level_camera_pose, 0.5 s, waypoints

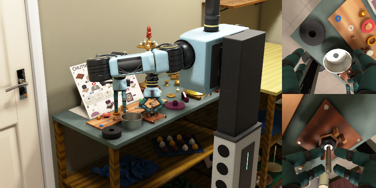R 49 852 1922, 0 97 -24, 100 0 -1, 16, tips 19 -16 109, 19 16 109, -19 16 109, -19 -16 109. L -104 759 1814, 0 100 0, -7 0 100, 101, tips 18 59 131, 19 -59 131, -19 -59 131, -19 59 131. Base. Camera 887, 0 36 93, 100 1 0
R512713731500597476600500499016t500500500i500500500m500500500r500500500 L474690703500600500493500600101t500500500i500500500m500500500r500500500 B500500500

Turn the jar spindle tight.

R517713734524597495521500598016 L474690703500600500493500600102
